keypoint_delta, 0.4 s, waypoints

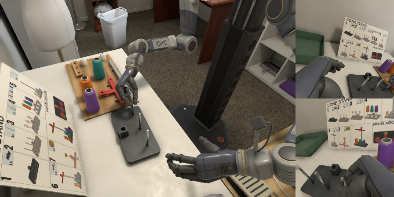R -45 571 523, 37 63 -68, -89 3 -46, 0, tips 17 36 124, 17 54 125, 7 45 64, -10 43 57, -22 42 52. L 125 492 279, -43 57 70, 85 0 52, 96, tips 15 12 123, 21 -106 124, 4 -106 125, -13 -107 122, -28 -104 102. Base. Camera 663, 2 72 69, 100 -3 0

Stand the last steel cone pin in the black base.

R500502549499499492447501482t499478501i498525500m500496507r500496505l501499503 L500500500 B500500500
